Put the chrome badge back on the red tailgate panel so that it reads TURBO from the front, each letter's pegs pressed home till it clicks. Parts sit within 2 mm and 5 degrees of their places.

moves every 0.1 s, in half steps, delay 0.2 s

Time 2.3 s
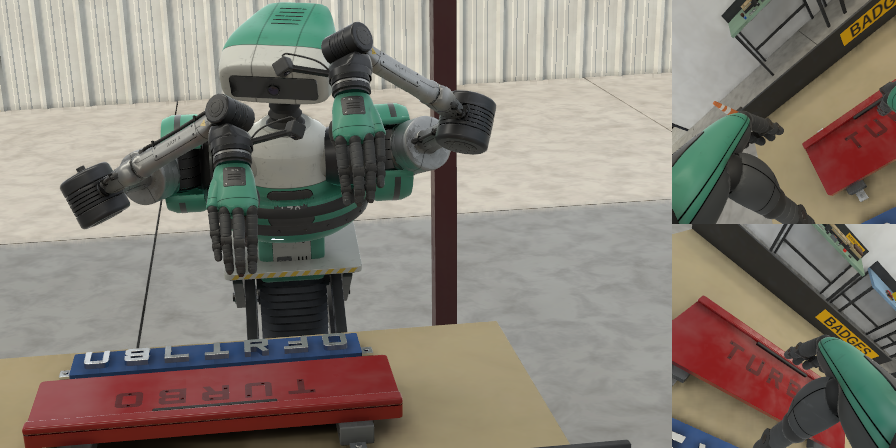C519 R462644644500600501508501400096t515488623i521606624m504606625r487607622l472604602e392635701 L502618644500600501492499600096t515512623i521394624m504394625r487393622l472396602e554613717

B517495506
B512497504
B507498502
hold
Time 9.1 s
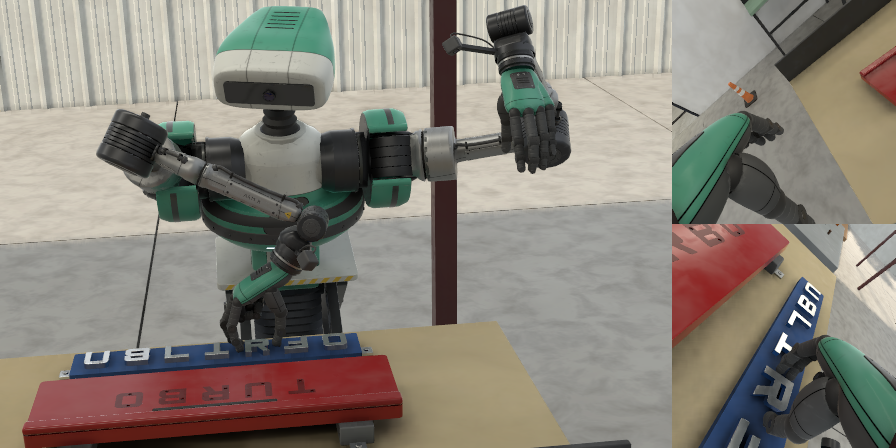C519 R461692670500600500401500489040t515519624i524574626m506574625r490540566l479539560e412610692 L569618679500600501490499599096t515512623i521394624m504394625r487393622l472396602e596630755

Rt501511497i499495498m499496497r500500498l500501498
Rt502520494i498491497m499492496r500500497l501500497
Rt502521495i498488497m500490497r500500497l501501497
Rt502521495i498486497m500488497r500500497l501501497
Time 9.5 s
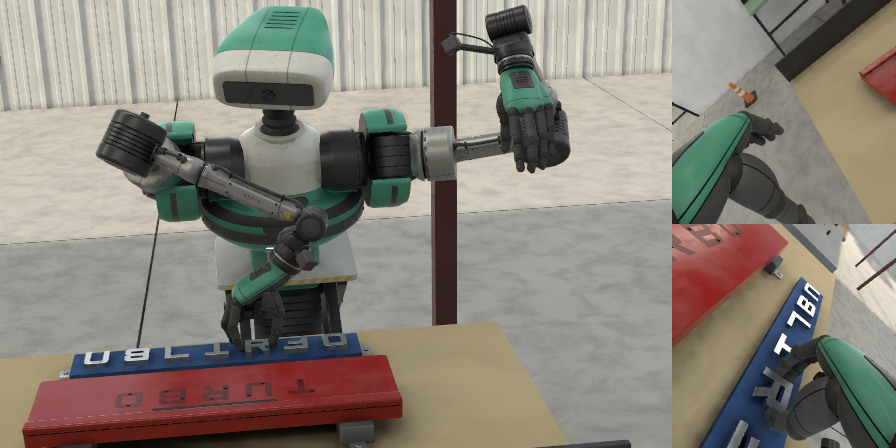C519 R461692670499600500401499489036t515522624i524573626m506573625r490540565l479539558e412610692 L569618679500600501490499599096t515512623i521394624m504394625r487393622l472396602e595630755

Ri499486497r500500497
R500496502r500500497l500500498
R500490500r500500497l500500498
R502482500
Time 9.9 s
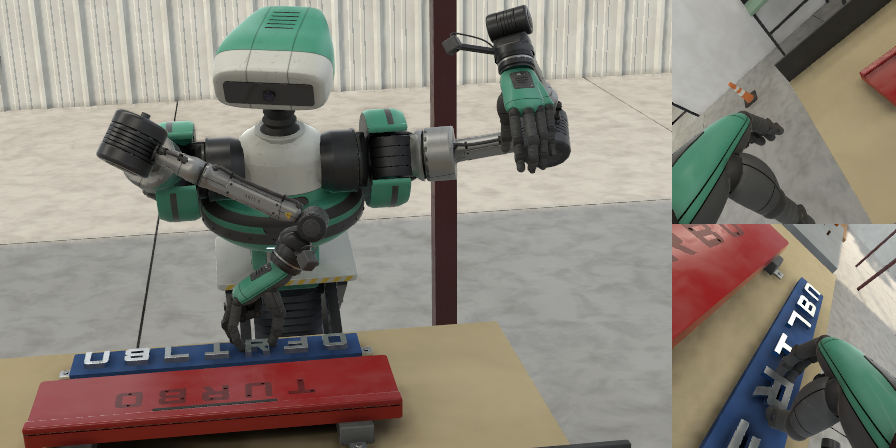C519 R461692670499600500401499489035t515523624i524573625m506572625r490540561l479540555e412610692 L569618679500600501490499599096t515512623i521394624m504394625r487393622l472396602e595630755

R502474500500498500500r500501497l500501498
R500474498500488500500e498472514
R497476494500472500500e497462521
R495472480500450500500t502522494r499501499l500501499e483460524
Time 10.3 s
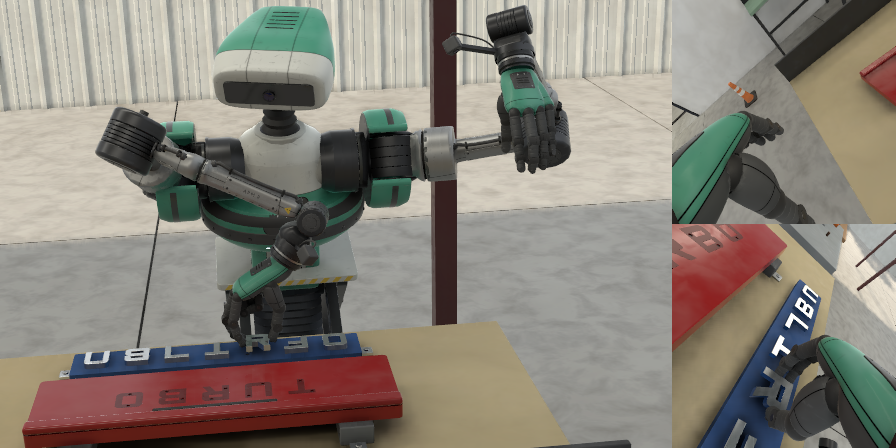C519 R461688670499600500401499488035t515522624i524572625m506572625r490541558l479541552e412607693 L570618679500600501490499599096t515512623i521394624m504394625r487393622l472396602e596630755

R493470467500432500500
R490472453500418500500e439494512
R489476445498410500500r500502499e421502513
R486480441498406500500e414506518
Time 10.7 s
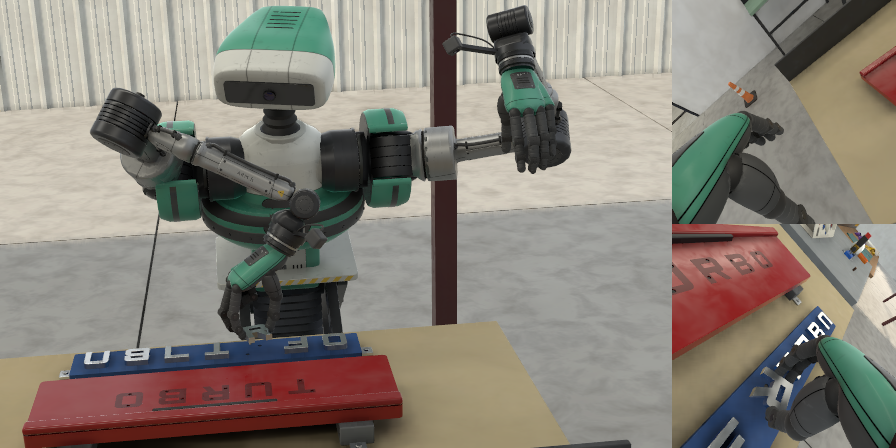C519 R460683665500600500412500452035t515522624i524572625m506572625r490542556l478542551e405602697 L570619679500600501490499599096t515512623i521394624m504394625r487393622l472396602e596630755

R486482441498404500500e410510524
R486484439498404500500e409520526
R488486439498404500500e411530526
R486490437498406500500e418538523
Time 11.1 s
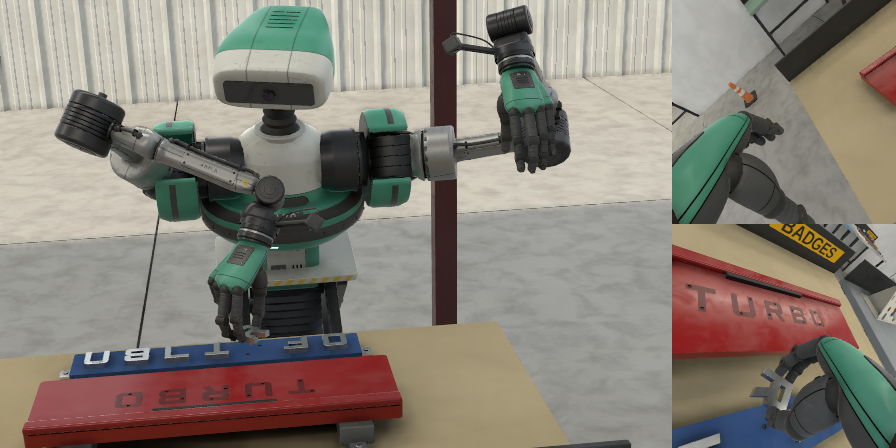C519 R457679653500600500461500408035t515522624i524572625m506572625r490543556l478542551e387604701 L570619679500600501490499599096t515512623i521394624m504394625r487393622l472396602e596630755

R486492437498406498500e430544520
R486494439500410498500e447542513
R486496443500414498500
R488494443498420498500
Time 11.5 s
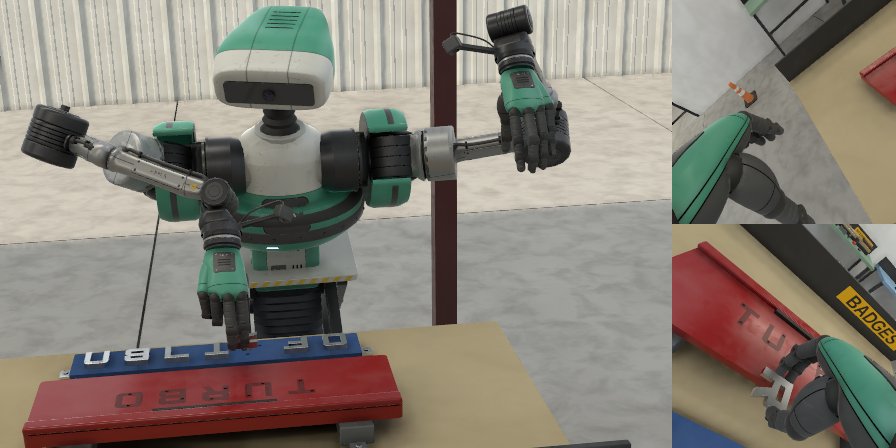C519 R455677641499600500526500403035t515522624i524572625m506572625r490543556l478542551e374612705 L569618679500600501490499599096t515512623i521394624m504394625r487393622l472396602e596630755

R489498445498424498500e495562476
R489500445500424500500e507580465 Le502500500
R486502443500418500500e530586454
R486504441500414500500
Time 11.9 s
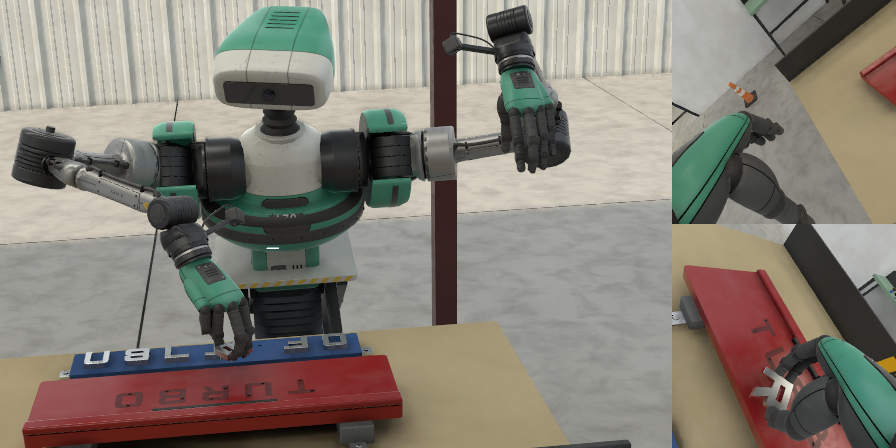C519 R453676630500600500573500432035t515522624i524572625m506572625r490543556l478542551e372624701 L570618679500600501490499599096t515512623i521394624m504394625r487393622l472396602e596630755

R487510445498416500500
R491508451498424498500
R493512467498440498500
R495514478498458500500
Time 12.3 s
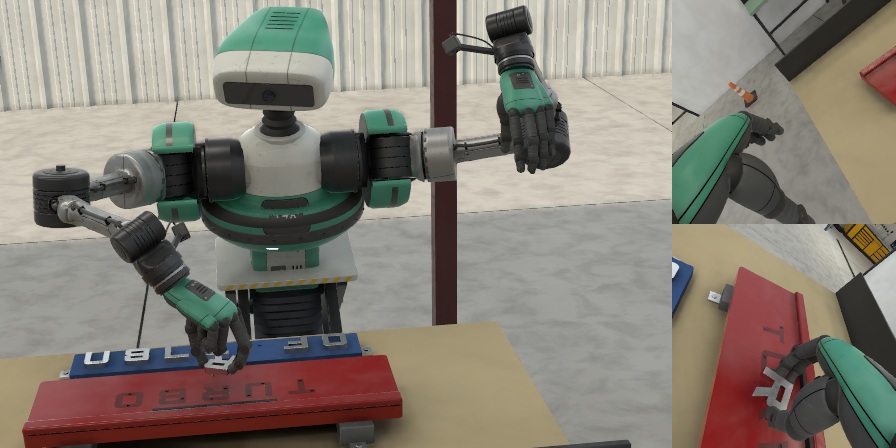C519 R451677620500600501597500477035t515522624i524572625m506572625r490543556l478542551e382634693 L569619679500600501490499599096t515512623i521394624m504394625r487393622l472396602e595630754

R494508489498476502500
hold
hold
hold
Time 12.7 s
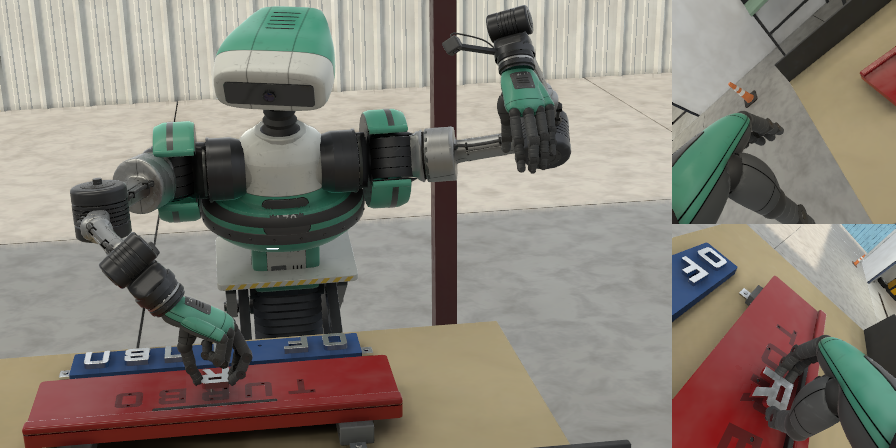C519 R450680615501600500599499511035t515522624i524572625m506572625r490543556l478542551e399637686 L570619679500600501490499599096t515512623i521394624m504394625r487393622l472396602e595630754

hold
R499506504500500502500
R499514506501498504500
R501516506
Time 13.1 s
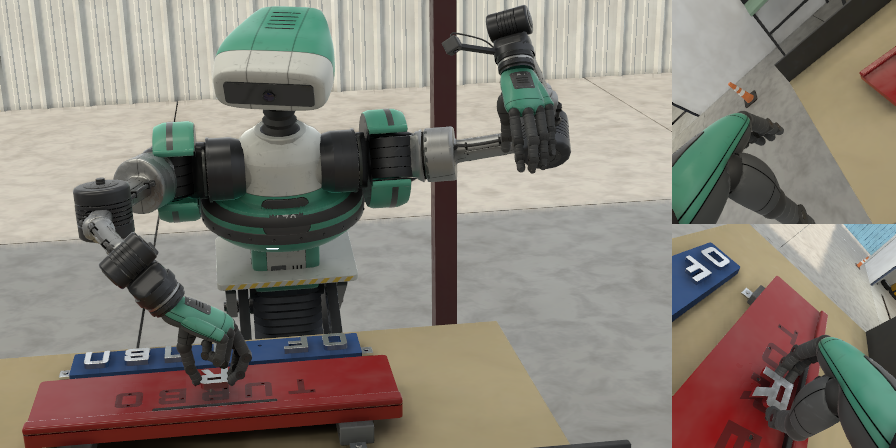C519 R450680615500600500599500511035t515522624i524572625m506572625r490543556l478542551e399637686 L570618679500600501490499599096t515512623i521394624m504394625r487393622l472396602e595630754

R500512502
R500510500
R500510500
R500510502
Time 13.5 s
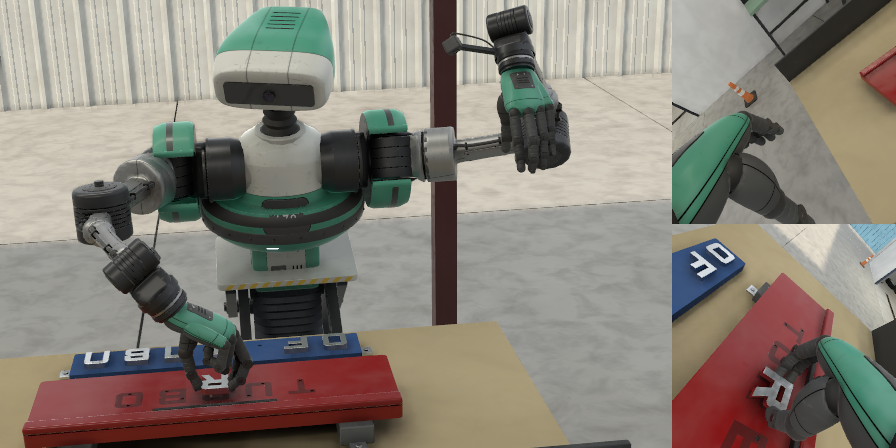C519 R450683615499600500599501511035t515522624i524572625m506572625r490543556l478542551e398638686 L570619679500600501490499599096t515512623i521394624m504394625r487393622l472396602e595630754

R500510502
Rt501518495i499489497m500491497
Ri499491498m500490497
Rt502519495
